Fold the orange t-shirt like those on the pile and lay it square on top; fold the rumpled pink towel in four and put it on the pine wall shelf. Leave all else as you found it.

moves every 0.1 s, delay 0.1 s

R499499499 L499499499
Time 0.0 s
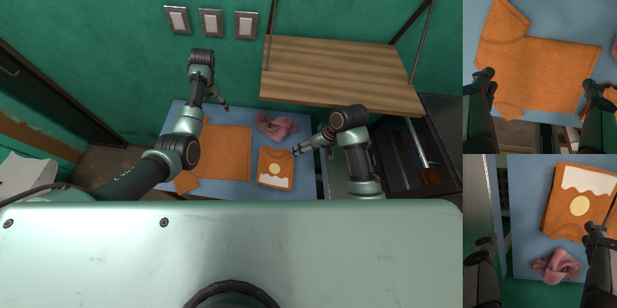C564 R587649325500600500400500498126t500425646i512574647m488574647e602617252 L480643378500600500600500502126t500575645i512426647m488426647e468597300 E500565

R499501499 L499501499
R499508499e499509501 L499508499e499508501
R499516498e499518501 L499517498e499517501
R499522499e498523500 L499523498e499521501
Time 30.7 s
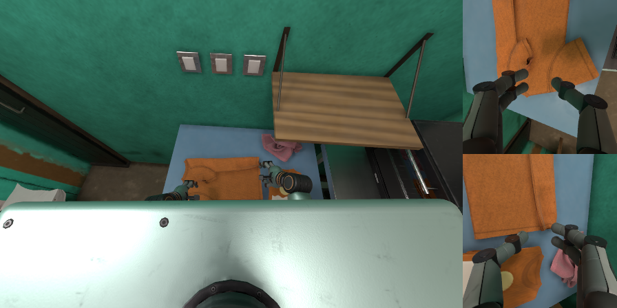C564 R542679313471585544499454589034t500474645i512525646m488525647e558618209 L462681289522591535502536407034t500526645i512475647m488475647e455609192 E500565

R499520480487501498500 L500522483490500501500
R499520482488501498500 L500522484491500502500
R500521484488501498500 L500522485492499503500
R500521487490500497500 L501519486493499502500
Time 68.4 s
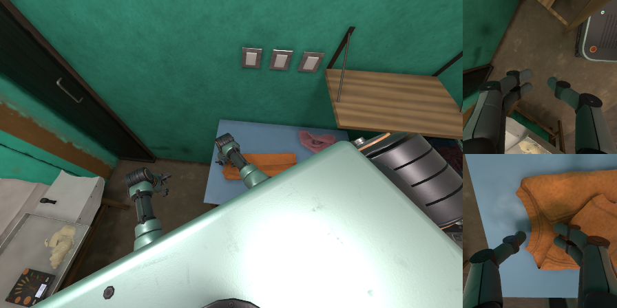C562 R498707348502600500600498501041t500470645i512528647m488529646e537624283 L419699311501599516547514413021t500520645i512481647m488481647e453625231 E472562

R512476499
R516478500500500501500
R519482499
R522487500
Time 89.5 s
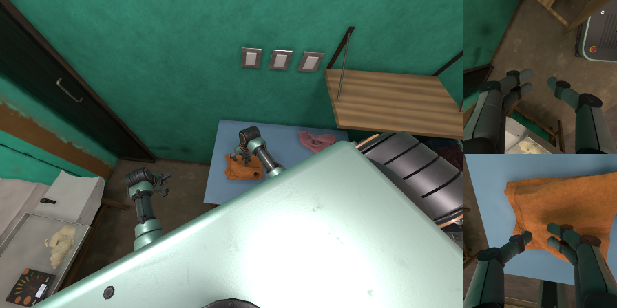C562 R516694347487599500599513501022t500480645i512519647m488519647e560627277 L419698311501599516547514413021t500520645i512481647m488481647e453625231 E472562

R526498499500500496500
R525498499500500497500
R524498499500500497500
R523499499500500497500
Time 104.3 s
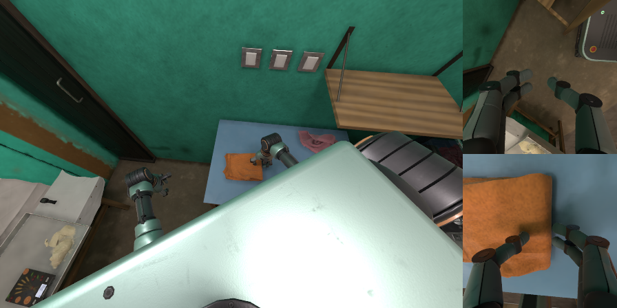C562 R544706347494600499600506499033t500476644i512526646m488525646e580623278 L419698311501599516547514413021t500520645i512481647m488481647e452625231 E472562

hold
hold
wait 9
R499502499
R499506499
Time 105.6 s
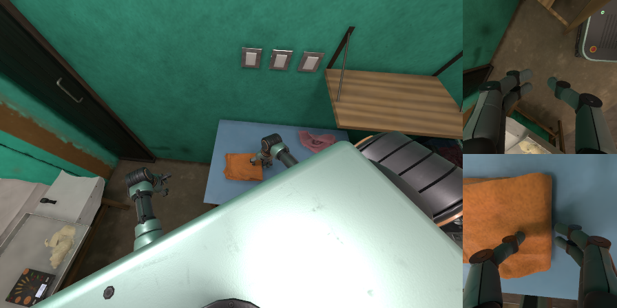C562 R544706347493600499600507498044t500469646i512530647m488530646e581623278 L419698311501599516547514413021t500520645i512481647m488481647e453625231 E472562

R500508499501500500500
R500507499
R500505499
R500503499
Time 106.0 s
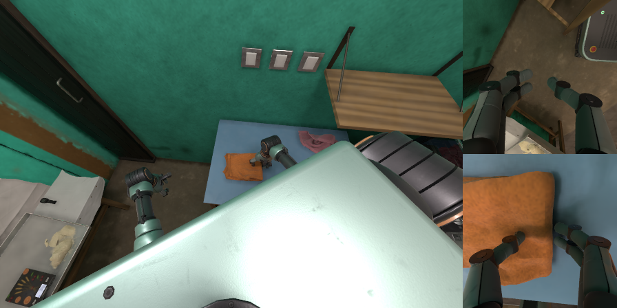C562 R544709347493600500600507498044t500469646i512530647m488530646e579623278 L419698311501599516547514413021t500520645i512481647m488481647e453625231 E472562

R500502499
R500502499
R499502499
hold
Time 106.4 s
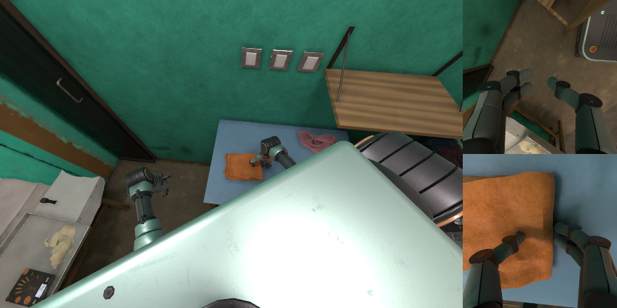C562 R544711347493600500600507498044t500469646i512530647m488530646e579623279 L419698311501599516547514413021t500520645i512481647m488481647e453625232 E472562

R500501499t500499500
R500502499
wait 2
Rt500502501i500496500m500497501
Rt500504501i500495500m500496501
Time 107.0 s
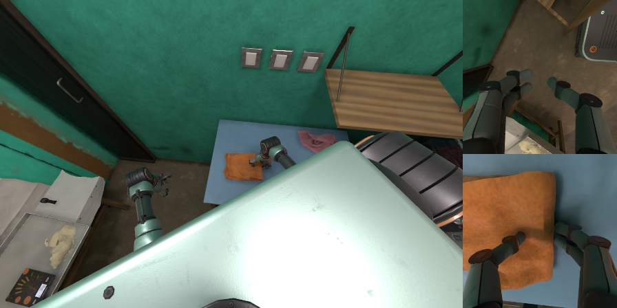C562 R544711347492600500600508498043t500470645i512530647m488530646e578624279 L419699311501599516547514413021t500520645i512481647m488481647e452625232 E472562

R501501499i500495500m500495500
Rt500505500i500495500m500494500
Rt500505500i500495500m500494500
Rt500506500i500495500m500494500
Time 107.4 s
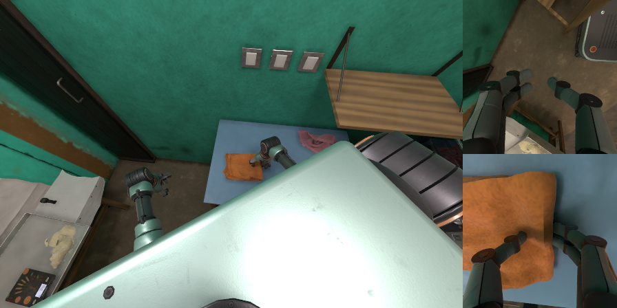C562 R544711347492600500600508498035t500472646i512524647m488524647e579624279 L419699311501599516547514413021t500520645i512481647m488481647e453625232 E472562

Rt500501500i500495500m500494500
R502503499i500495500m500494500
Ri500495500m500494500
Ri500494500m500494500
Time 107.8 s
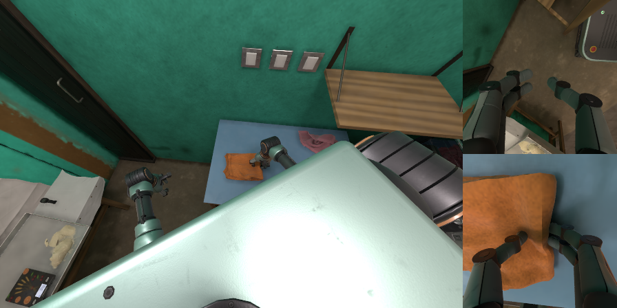C562 R544711347492600501600508498029t500473646i512519647m488518647e578624279 L419698311501599517547514413021t500520645i512481647m488481647e453625232 E472562

R501502499i500494500m500494500
Ri500494500m500494500
Ri500494500m500493500
Ri500494500m500493500
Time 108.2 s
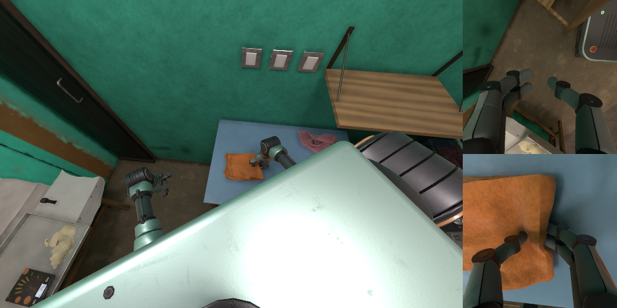C562 R544711347492600500600508498023t500472646i512513647m488512647e578624279 L419699311501599516547514413021t500520645i512481647m488481647e453625232 E472562

Ri500494499m500493499
Ri500493499m500493499
Ri500494499m500493499
Ri500494500
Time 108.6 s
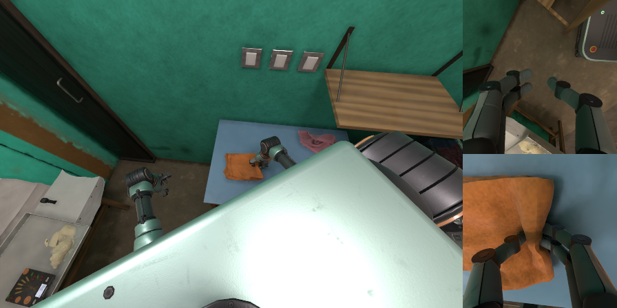C562 R544711347492600500600508498017t500472646i512508647m488505647e578624279 L419698311501599516547514413021t500520645i512481647m488481647e453625232 E472562

Rt500501500i500494500
Ri500494500
Rt500510497i500493496m500492496
Rt500519494i500487493m500485493
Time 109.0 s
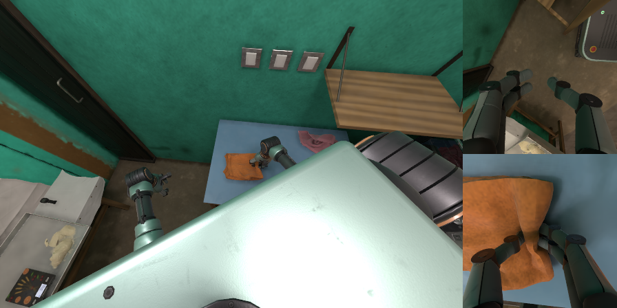C562 R544711347492600500600508498014t500472646i512503648m488503647e578624279 L419698311501599516547514413021t500520645i512481647m488481647e452625232 E472562

Rt500527490i500482489m500480489
Ri500486492m500484491
R502502498i500486492
hold
hold
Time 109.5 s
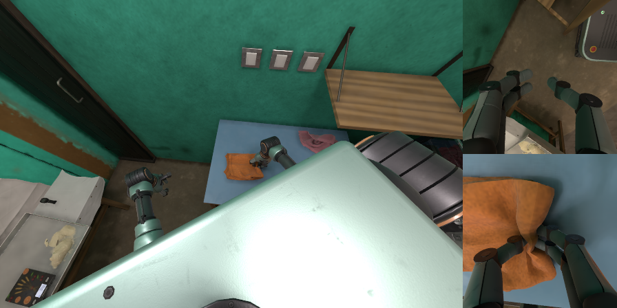C562 R544711347492600501600508498003t500478644i512499645m488497645e578624279 L419698311501599516547514413021t500520645i512481647m488481647e453625232 E472562

hold
hold
R502503498
hold
R502502498
hold
hold
hold
hold
R502503498
hold
R502502498
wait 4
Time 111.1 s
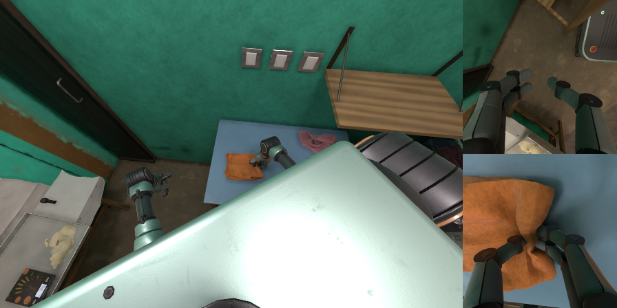C562 R544711347492600501600508498003t500478644i512499645m488497645e578624279 L419698311501599516547514413021t500520645i512481647m488481647e453625232 E472562

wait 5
R500496499
R500491498500500498500
R499489499500500497500
R497486499499500497500
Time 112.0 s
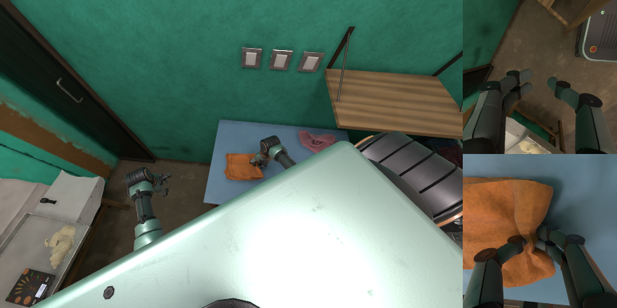C562 R544709347494600501600506498003t500478644i512499645m488497645e578623278 L419698311501599516547514413021t500520645i512481647m488481647e452625231 E472562

R496484499
R495482499500500498500i500485492
R495481499500500497500
R494480499500500497500
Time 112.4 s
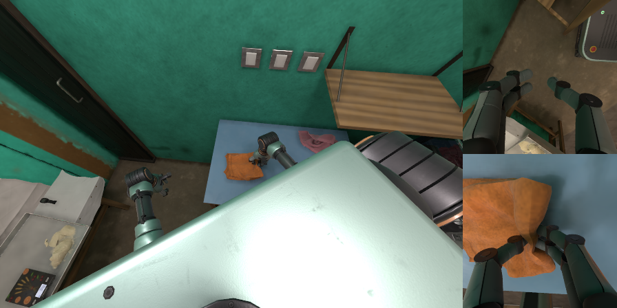C562 R542702347497600500600503498003t500478644i512499645m488497645e578624278 L419698311501599516547514413021t500520645i512481647m488481647e453625231 E472562

R494479500500500497500m500485491
R493477499500501497500
R491475499
R490475500500500498500
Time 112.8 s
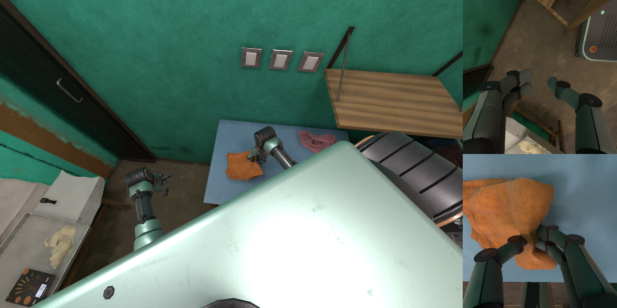C562 R539693347501600500600499498003t500479644i512500645m488497645e576624277 L419698311501599516547514413021t500520645i512481647m488481647e453625231 E472562

R489475500
R488474500499500498500
R488474500499500498500
R487474500500500498500
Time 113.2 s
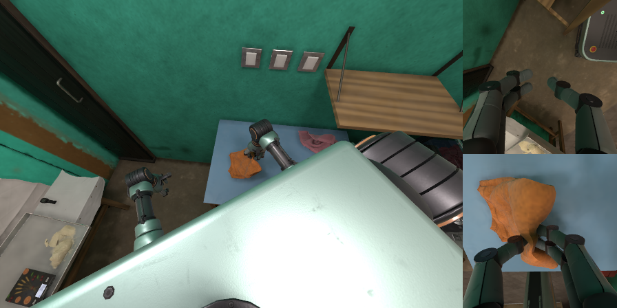C562 R534682347504600499600496498003t500479644i512500645m488497645e573625278 L419698311501599516547514413021t500520645i512481647m488481647e453625231 E472562

R487475500501499498500
R487475499
R489477499502499500500
R490479499502498500500
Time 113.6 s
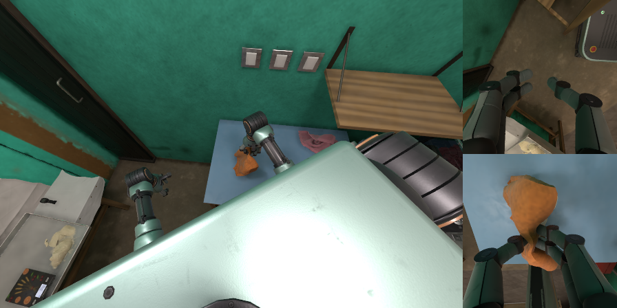C562 R529671347506600501600494499003t500479644i512500645m488497645e566626279 L419698311501599516547514413021t500520645i512481647m488481647e453625231 E472562

R490479500502498500500
R490480500503498500500
R491483500
R491484499502498500500
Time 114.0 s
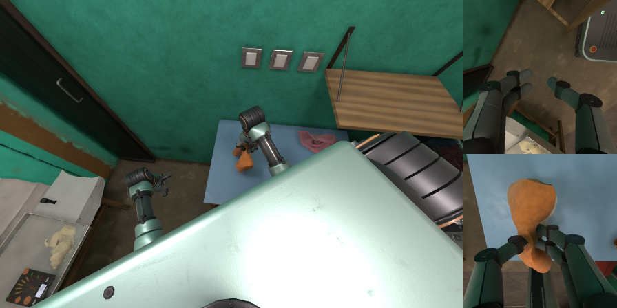C562 R524663348506600505600494501003t500479644i512500645m488497645e561627279 L419698311501599516547514413021t500520645i512481647m488481647e453625231 E472562

R492485499502498500500
R493487499502499500500
R494488499502499500500
R495489499
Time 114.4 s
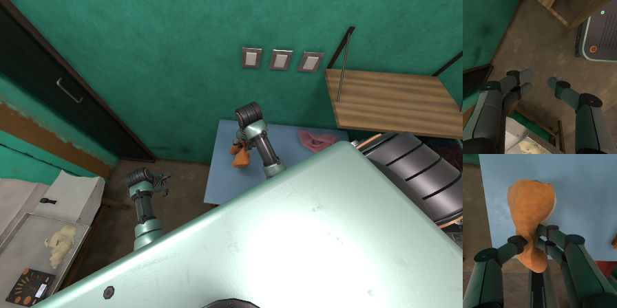C562 R521657348506600507600494503003t500479644i512500645m488497645e555627279 L419698311501599516547514413021t500520645i512481647m488481647e453625231 E472562

R497493500
hold
R500499499
hold
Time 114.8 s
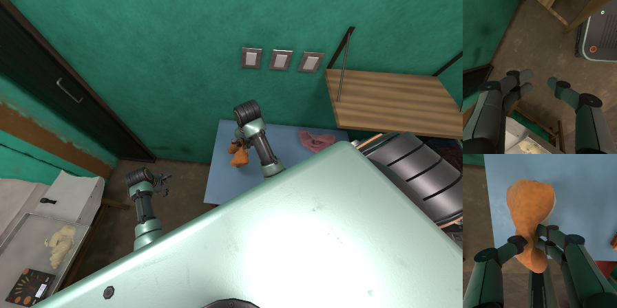C562 R520655348506600508600494504003t500479644i512500645m488497645e552627279 L419699311501599516547514413021t500520645i512481647m488481647e453625231 E472562

hold
hold
hold
hold
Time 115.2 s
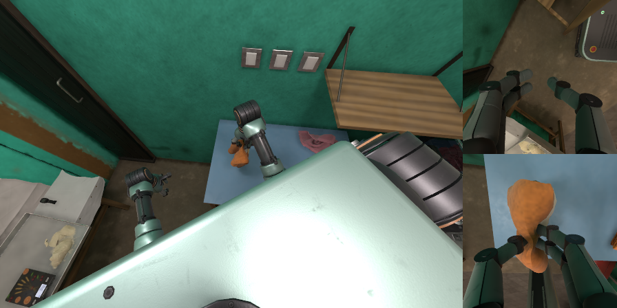C562 R520655348505600508600494504003t500479644i512500645m488497645e552627279 L419698311501599516547514413021t500520645i512481647m488481647e453625231 E472562

hold
hold
hold
hold
